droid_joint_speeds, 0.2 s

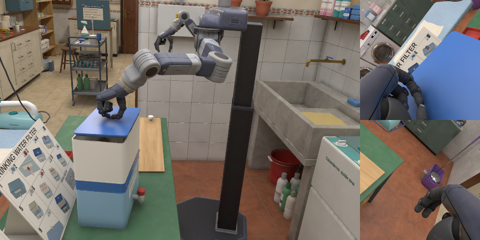R joints 82 59 -48 118 76 -101 -3, 387 -335 400, 0 0 -100, 94 33 0, 53, tips 15 13 124, 24 81 126, 7 81 125, -10 40 66, -21 39 59. L joints 99 82 -75 49 106 -71 -61, 345 711 335, 6 7 -100, -99 8 -6, 0, tips 19 -36 106, 21 -54 108, 7 -45 62, -10 -43 56, -22 -42 51. Torso joints 745. Base. Camera -23 1652 740, 13 -92 -37, -98 -16 6

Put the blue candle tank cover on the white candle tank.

[0.00, 0.00, 0.00, -0.01, 0.00, 0.00, 0.00, 0.45, 0.000, 0.000, 0.000, 0.000, 0.000, 0.000, 0.000, 0.000, 0.000, 0.000, 0.000, 0.000, 0.000, 0.000, 0.000, -0.01, -0.05, -0.01, 0.02, -0.03, 0.04, 0.00, 1.00, 0.000, 0.000, 0.000, 0.000, 0.000, 0.000, 0.000, 0.000, 0.000, 0.000, 0.000, 0.000, 0.000, 0.000, 0.000, 0.000, 0.000, 0.000, 0.00]
